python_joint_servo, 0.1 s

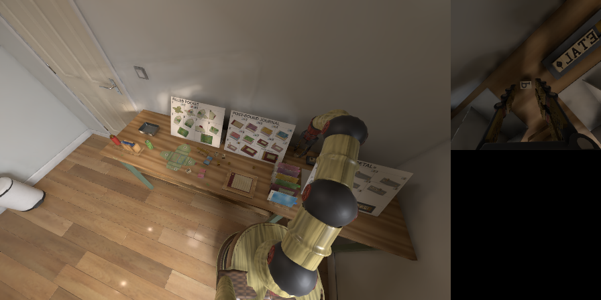R joints 27 43 26 63 0 48 -149, 670 -324 59, 0 0 -100, -85 -53 0, 45. Torso joints 265. Base. Camera 53 188 928, 58 1 -81, 1 -100 0
arm.servo_j([0.470, 0.743, 0.459, 1.093, 0.001, 0.846, -2.604])
arm.gripper.move(0.045)
torso.move(0.265)
base.move(0.000, 0.000, 0.000)

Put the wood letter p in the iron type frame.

arm.servo_j([0.470, 0.761, 0.462, 1.085, 0.002, 0.834, -2.596])
